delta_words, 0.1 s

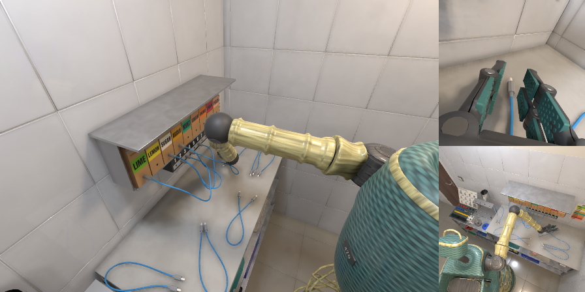R -8 836 1158, -27 37 89, 96 0 29, 29. Base. Camera 919, -1 57 82, 100 2 0

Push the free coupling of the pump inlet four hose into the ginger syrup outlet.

R right 2 down 31 away 29 ccw 6 B500500500
